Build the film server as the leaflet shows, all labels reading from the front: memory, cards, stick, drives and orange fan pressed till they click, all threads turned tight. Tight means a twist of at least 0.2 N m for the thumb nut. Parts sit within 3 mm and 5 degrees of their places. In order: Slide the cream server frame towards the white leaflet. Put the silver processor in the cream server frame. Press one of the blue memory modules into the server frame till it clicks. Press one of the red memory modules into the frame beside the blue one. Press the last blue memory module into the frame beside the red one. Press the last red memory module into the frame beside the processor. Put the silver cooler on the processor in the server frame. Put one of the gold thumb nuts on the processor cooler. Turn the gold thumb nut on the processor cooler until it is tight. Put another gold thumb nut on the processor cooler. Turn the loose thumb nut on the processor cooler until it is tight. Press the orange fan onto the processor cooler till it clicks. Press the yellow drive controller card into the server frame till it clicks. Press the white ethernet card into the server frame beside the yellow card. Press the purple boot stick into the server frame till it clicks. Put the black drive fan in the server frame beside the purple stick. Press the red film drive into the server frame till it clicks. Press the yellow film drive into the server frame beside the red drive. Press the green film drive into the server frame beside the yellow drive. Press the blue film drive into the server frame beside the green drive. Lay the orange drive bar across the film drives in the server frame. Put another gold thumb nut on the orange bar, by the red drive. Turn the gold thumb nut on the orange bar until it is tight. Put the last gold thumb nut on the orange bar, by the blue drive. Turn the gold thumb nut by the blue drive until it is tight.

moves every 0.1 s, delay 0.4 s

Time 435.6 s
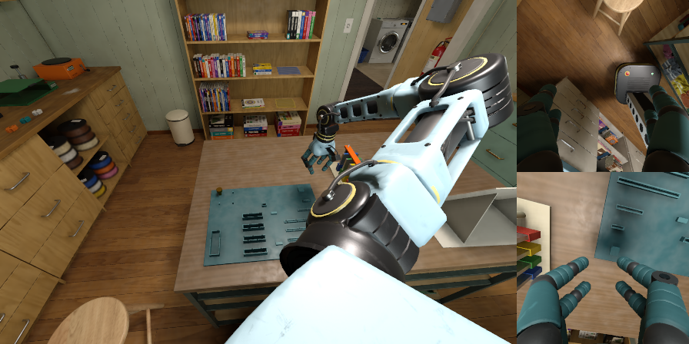C544 R550627387499600504408501461035t519475632i519525631m481525631r481475631e578535326 L399608192500600500558500582112t519566631i519434631m481434631r481566631e431556122 E445544

R422511497500470502500
R421511496501470502500
R422511496501470502500
R422512497501470502500
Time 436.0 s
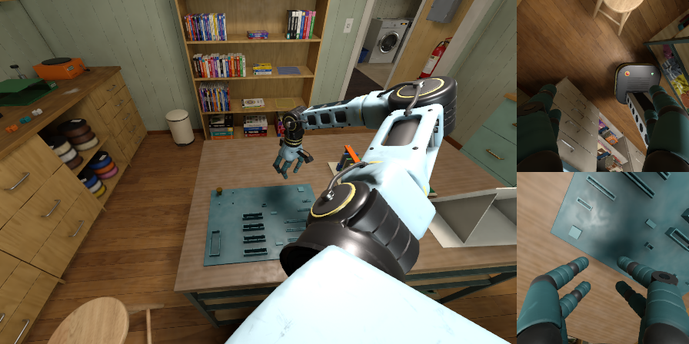C544 R523632386497600503427500431034t519475632i519525631m481525631r481475631e571547335 L399608192500600500558500582112t519566631i519434631m481434631r481566631e431556122 E445544

R422512497501470502500
R421512497501470502500
R421512496502470502500
R425512496502471502500
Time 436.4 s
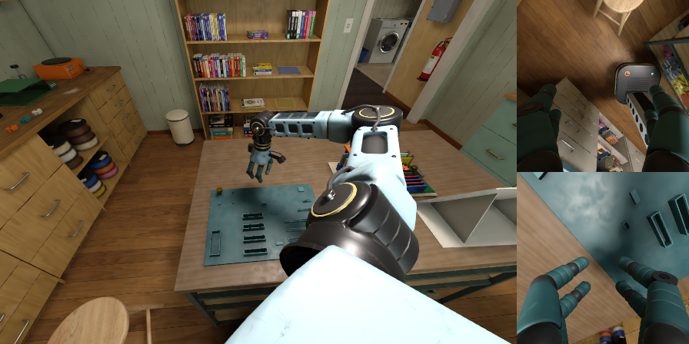C544 R497636385495600501456499410034t519475632i519525631m481525631r481475631e558565342 L399608192500600500558500582112t519566631i519434631m481434631r481566631e431556122 E445544

R442518497502477502500
R461522498502484501500
R481519499502492501500
hold
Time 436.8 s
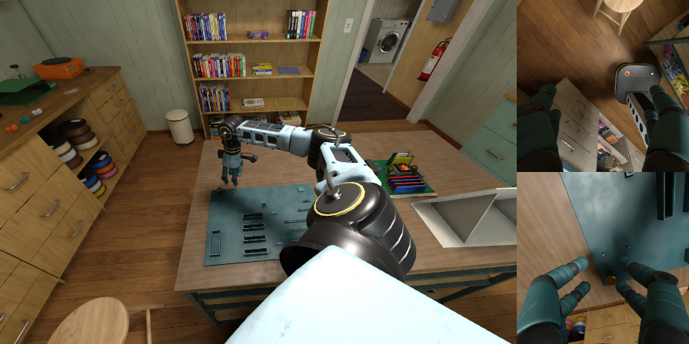C544 R470640385493600499489498401034t519475632i519525631m481525631r481475631e535577344 L399608192500600500558500582112t519566631i519434631m481434631r481566631e432556122 E445544

R500504500
hold
hold
hold
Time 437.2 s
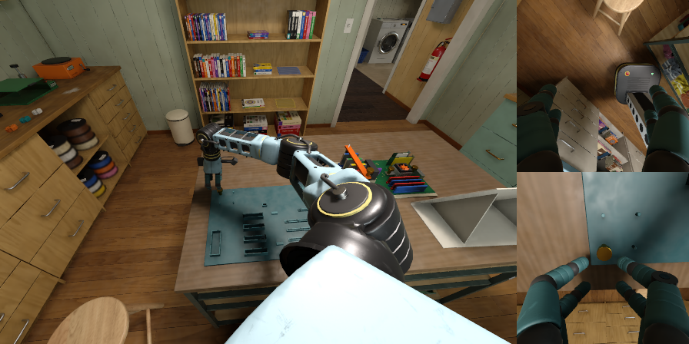C544 R457646384492600499508499400034t519475632i519525631m481525631r481475631e525580343 L399608191500600500558500582112t519566631i519434631m481434631r481566631e432556122 E445544

hold
hold
R502499500
hold
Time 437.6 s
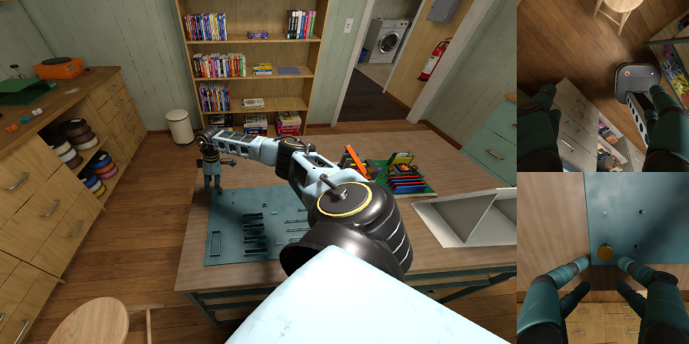C544 R457647384492600499508500400034t519475632i519525631m481525631r481475631e525580343 L399608191500600500558500582112t519566631i519434631m481434631r481566631e432556122 E445544

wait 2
R501507498
R502513497500500499500
R502519496
R501519497
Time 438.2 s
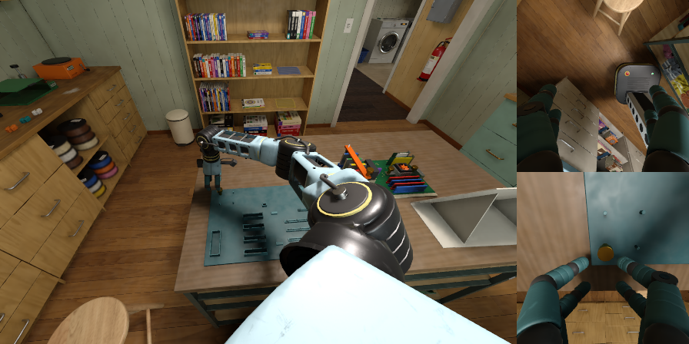C544 R457647384492600499508500400034t519475632i519525631m481525631r481475631e525580343 L399608191500600500558500582112t519566631i519434631m481434631r481566631e432556122 E445544

R501514499
hold
hold
hold
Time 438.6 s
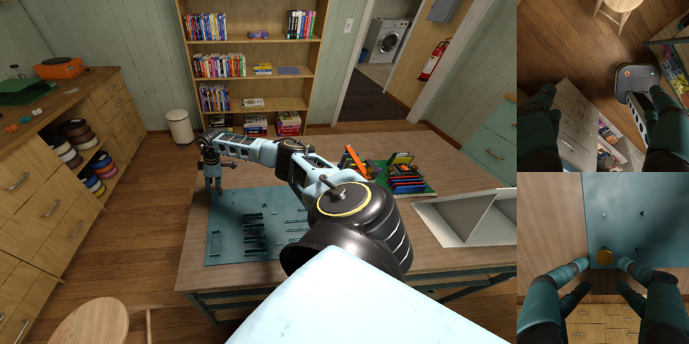C544 R457651384493600499508500400034t519475632i519525631m481525631r481475631e524582342 L399608191500600500558500582112t519566631i519434631m481434631r481566631e432556122 E445544

Rt500507499i500494500m500494500r500505500
Rt500503499i500497499m500498499r500501500
Rt500507498i500490498m500490498r500509498
Rt500504500i500495500m500496500r500504500
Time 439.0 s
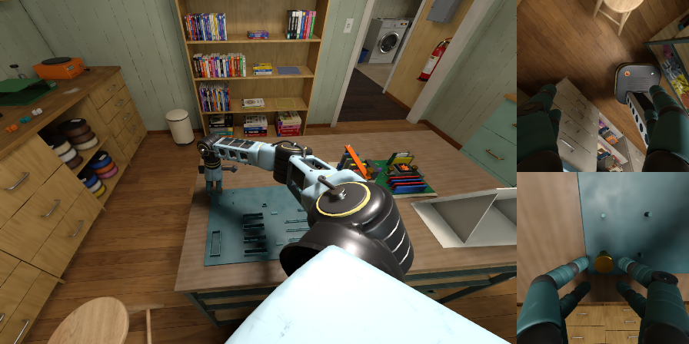C544 R457654384493600499508500400034t519475632i519525631m481525631r481475631e523583342 L399608191500600500558500582112t519566631i519434631m481434631r481566631e432556122 E445544

Rm500497501
Rt500498501i500502501m500498501r500502501
Rt500497500i500502500m500496501r500503501
Rm500496500r500504500
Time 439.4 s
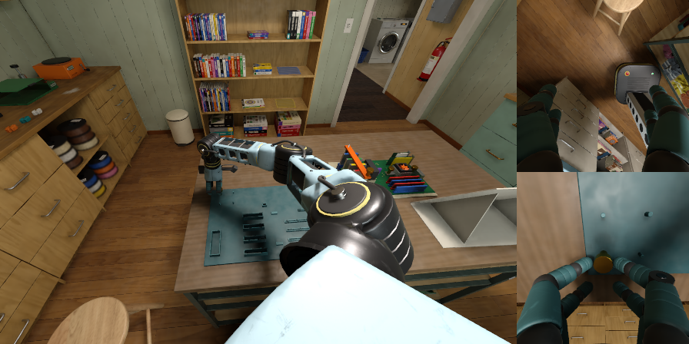C544 R457654384493600499508500400022t519481630i519519631m481518630r481481630e523583342 L399608191500600500558500582112t519566631i519434631m481434631r481566631e432556122 E445544

Rt500506499i500491498m500494498r500505498
Rt500512496i500482494m500487494r500512494
Rt500516494i500476490m500481490r500519491
Ri500477490m500485492
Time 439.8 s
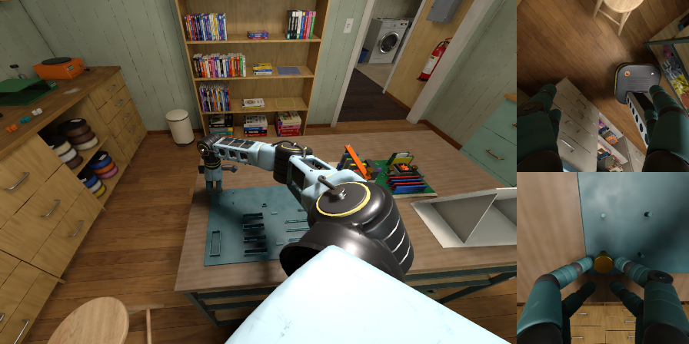C544 R457654384493600499508500400026t519479631i519521631m481515631r481484631e523583342 L399608191500600500558500582112t519566631i519434631m481434631r481566631e432556122 E445544

Rt500514495i500476490r500511495
Rm500490495
hold
hold
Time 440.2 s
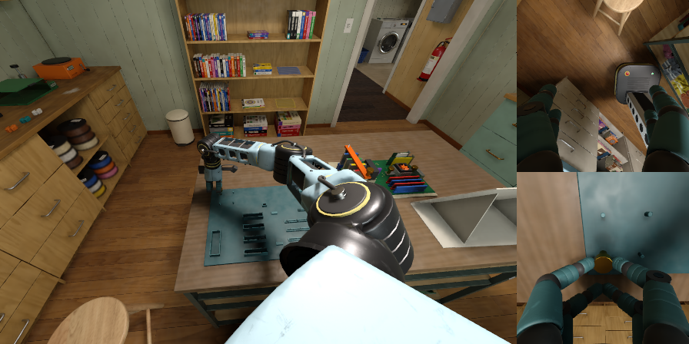C544 R457654384493600499508500400019t519483630i519518631m481505627r481494627e523583342 L399608191500600500558500582112t519566631i519434631m481434631r481566631e432556122 E445544

R501486499500499500500
R505473499501497500500
R525468501501487500500
R548473502501476499500
R567480502501467498500
R575483503501463498500
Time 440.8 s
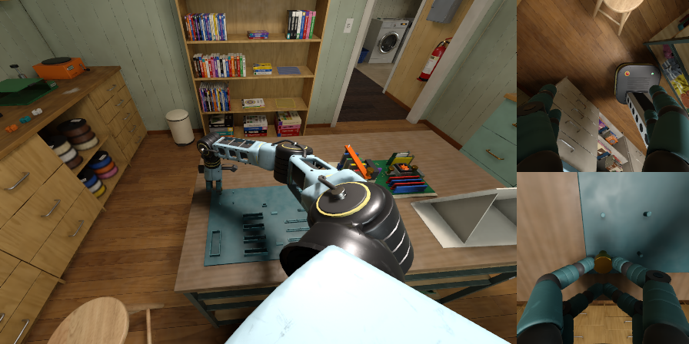C544 R458651383493600500509500400019t519483630i519518631m481505627r481494627e525581342 L399608191500600500558500582112t519566631i519434631m481434631r481566631e432556122 E445544

R578485503501461498500
R578485503501460498500
R578486503501460497500
R579485503501460497500
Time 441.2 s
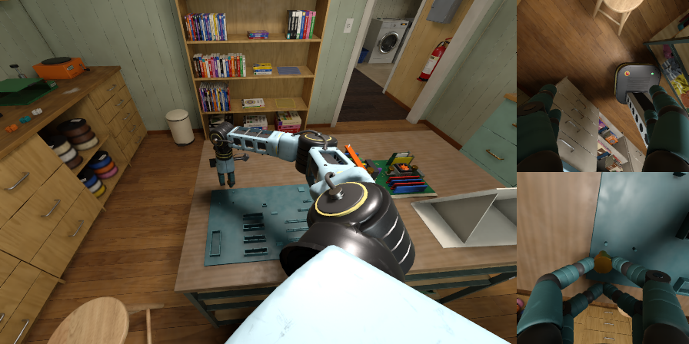C544 R475643384494600500539502408018t519483630i519518631m481505627r481494627e543575344 L399608191500600500558500582112t519566631i519434631m481434631r481566631e432556122 E445544

R579485503500460497500
R579485503500460498500
R578485503500460498500e531459479
R579485503500460498500e526462478
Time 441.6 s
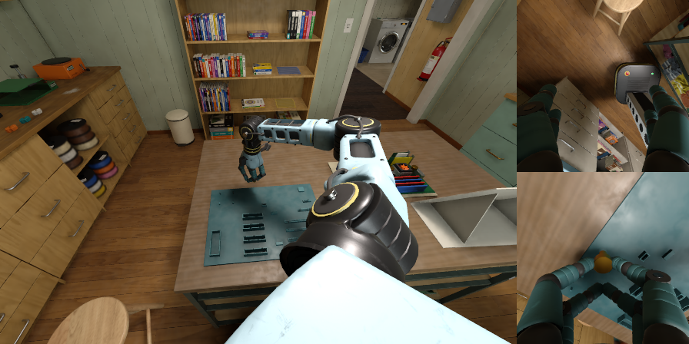C544 R501638386497600500576502435018t519483630i519518631m481505627r481494627e561562341 L399608192500600500558500582112t519566631i519434631m481434631r481566631e432556122 E445544

R578485503499460498500
R578485503499460498500
R578485503499460498500
R578485503499460498500
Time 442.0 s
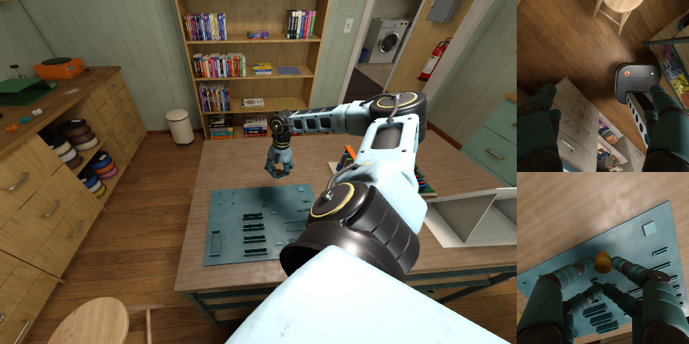C544 R527634387499600499597501476018t519483630i519518631m481505627r481494627e572547334 L399608192500600500558500582112t519566631i519434631m481434631r481566631e431556122 E445544

R578485503498460498500
R577485503498460498500
R577485503498460498500
R577485503498460498500
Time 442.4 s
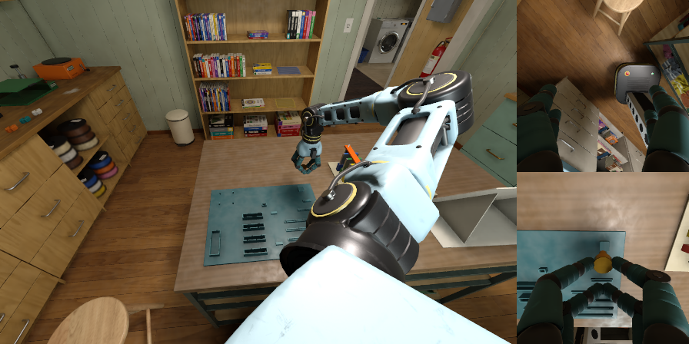C544 R553629388502600498598499522018t519483630i519518631m481505627r481494627e578538327 L399608192500600500558500582112t519566631i519434631m481434631r481566631e431556122 E445544

R577485503498460498500
R574486503498461498500
R565488502498466498500
R551490502498473498500
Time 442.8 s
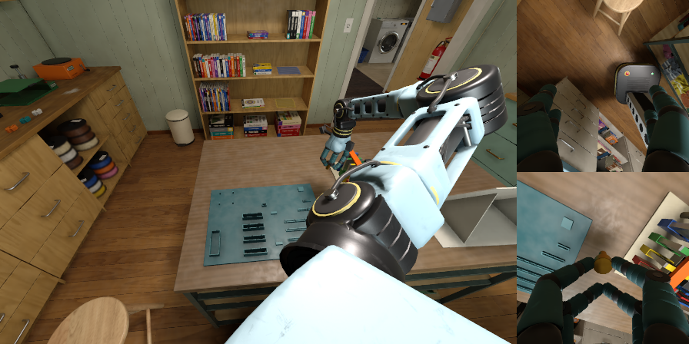C544 R579624390504600497578498563018t519483630i519517631m481505627r481494627e582536322 L399608192500600500558500582112t519566631i519434631m481434631r481566631e431556122 E445544

R531494501499483499500
R515496500
hold
R501499499500499499500
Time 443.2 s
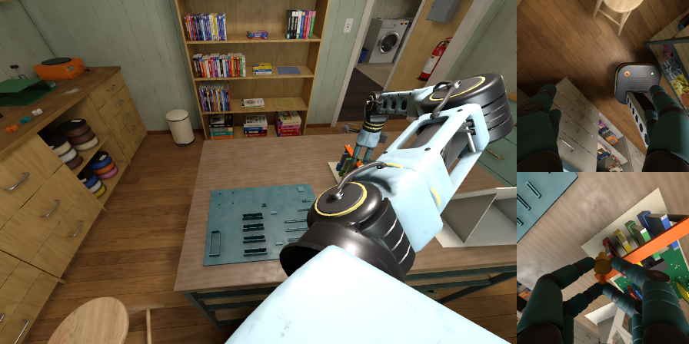C544 R602620391506600497547499588017t519483630i519517631m481505627r481494627e583539322 L399608192500600500558500582112t519566631i519434631m481434631r481566631e431556122 E445544

hold
R499499500
hold
hold
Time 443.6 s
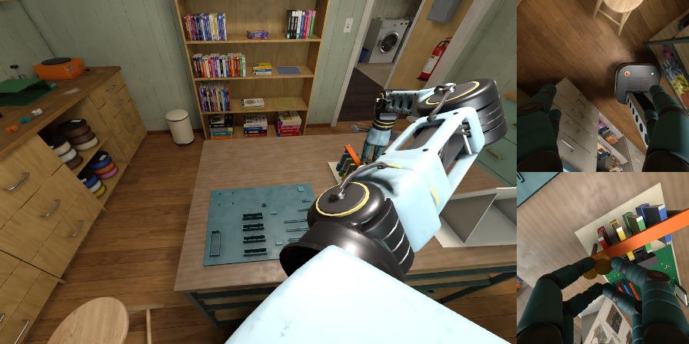C544 R606619391507600497540500592017t519483630i519517631m481505627r481494627e583540322 L399608192500600500558500582112t519566631i519434631m481434631r481566631e431556122 E445544

B498499502
B492496506
B484491513
R503500498 B475485521
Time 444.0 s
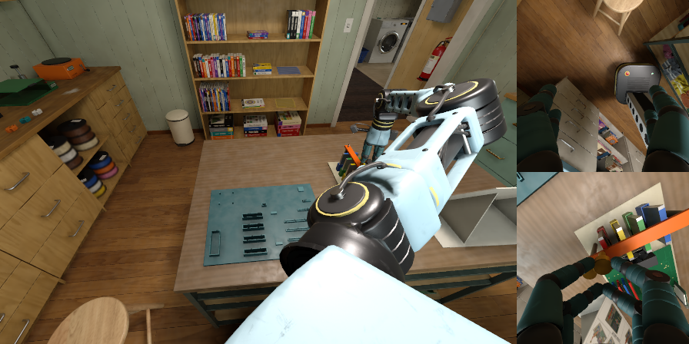C544 R606619391508600497540500592017t519483630i519517631m481505627r481494627e583540322 L399608192500600500558500582112t519566631i519434631m481434631r481566631e431556122 E445544

B467480528
B460476534
B454473539
B449469543
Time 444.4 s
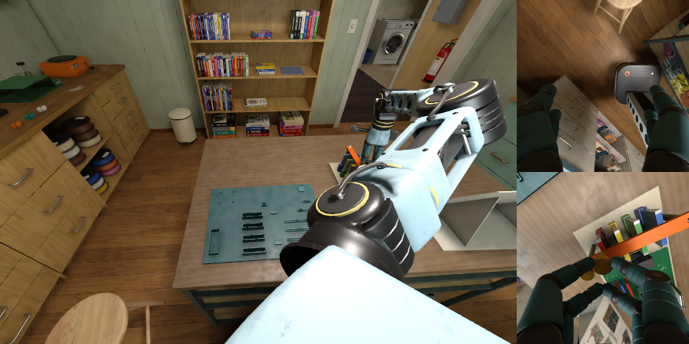C544 R606619391508600497540499592017t519483630i519517631m481505627r481494627e585540322 L399608191500600500558500582112t519566631i519434631m481434631r481566631e433556122 E445544

B446466546
B443465549
B442464551
B441463551
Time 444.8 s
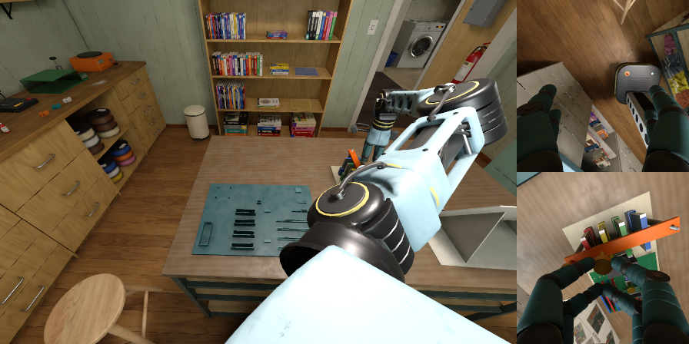C544 R606619391508600497540499592017t519483630i519517631m481505627r481494627e584540322 L399608192500600500558500582112t519566631i519434631m481434631r481566631e432556122 E445544

B442464550
B444466548
B448468545
B453471540
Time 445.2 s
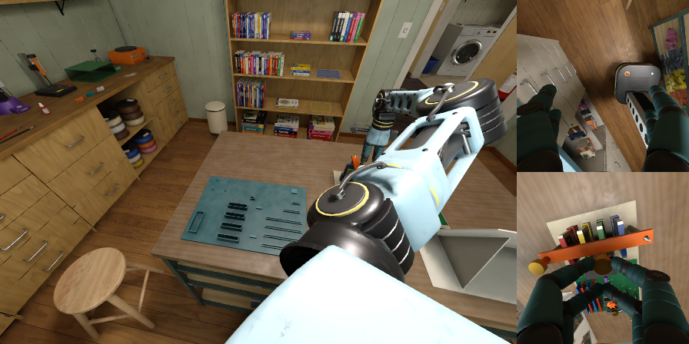C544 R606619391508600497540499592017t519483630i519517631m481505627r481494627e583540323 L399608192500600500558500582112t519566631i519434631m481434631r481566631e431557123 E445544

B458474535
B464479530
B472483524
B480488517
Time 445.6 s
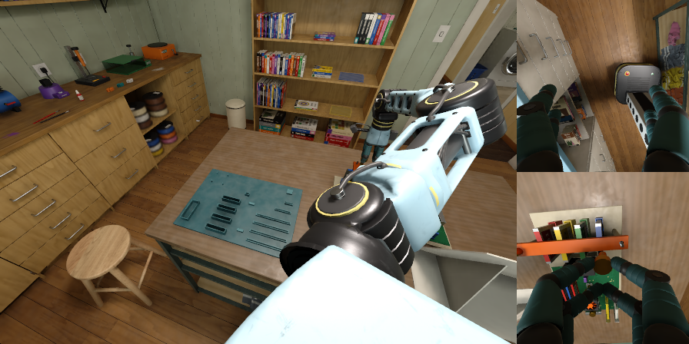C544 R605620391507600497540500592017t519483630i519517631m481505627r481494627e582540323 L398608192499600500558500582112t519566631i519434631m481434631r481566631e430557123 E445544

B488493510
hold
hold
hold
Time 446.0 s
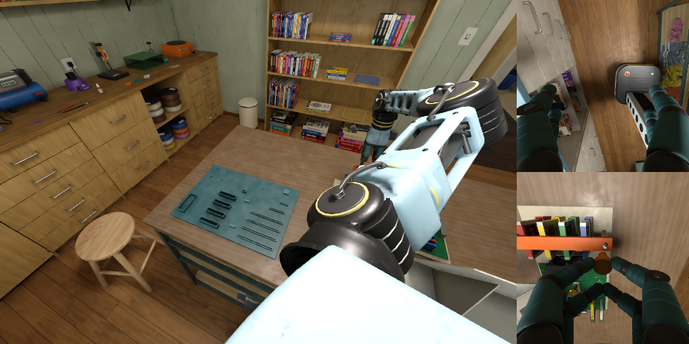C544 R605620391507600497540500592017t519483630i519517631m481505627r481494627e582540323 L398608192499600500558500582112t519566631i519434631m481434631r481566631e430557123 E445544

hold
hold
hold
hold
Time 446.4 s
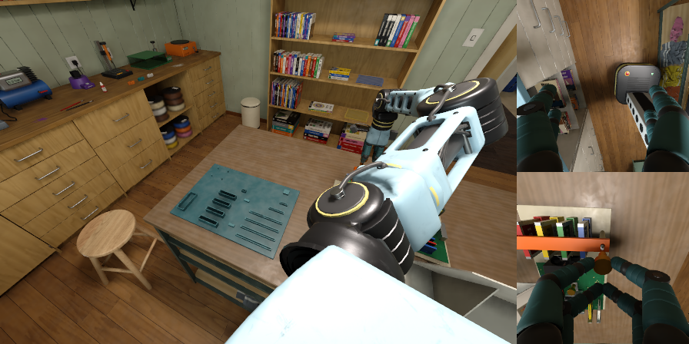C544 R606619391508600497540500592017t519483630i519517631m481505627r481494627e584540322 L399608191500600500558500582112t519566631i519434631m481434631r481566631e432556122 E445544

hold
hold
R498500499500500499500
R497502500500500498500
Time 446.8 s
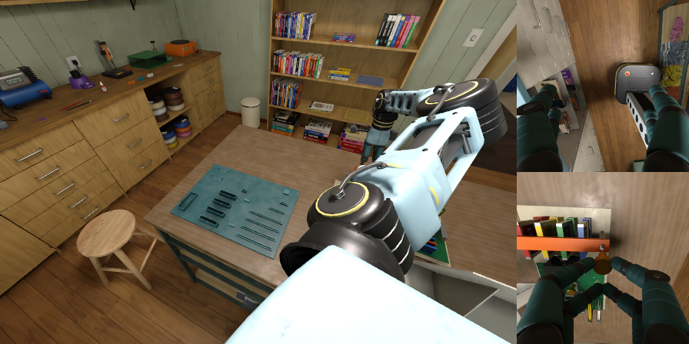C544 R605620391508600497540500592017t519483630i519517631m481505627r481494627e583540322 L399608192500600500558500582112t519566631i519434631m481434631r481566631e431556122 E445544

R496504500500500497500
R495504501500500497500
R495504500
R497504500
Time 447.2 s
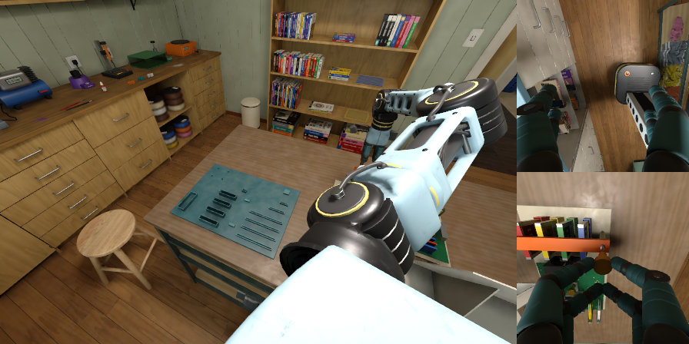C544 R605620391509600497540499592017t519483630i519517631m481505627r481494627e583540322 L399608192500600500558500582112t519566631i519434631m481434631r481566631e431556122 E445544

R499505499
R500505499
R500505499
R500505499
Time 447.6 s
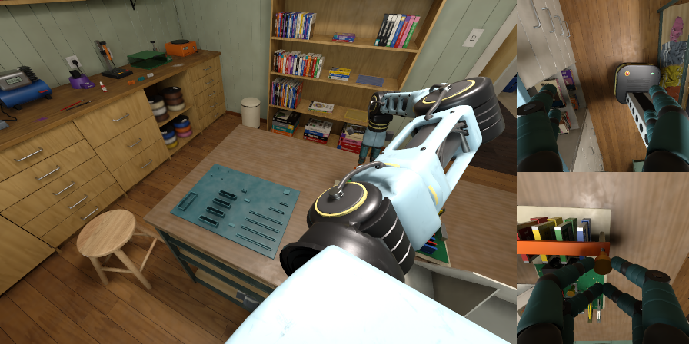C544 R604621391511599497540498592017t519483630i519517631m481505627r481494627e582540323 L399608192500600500558500582112t519566631i519434631m481434631r481566631e431556122 E445544

R500505499
R500505499
R500505499
R500505499
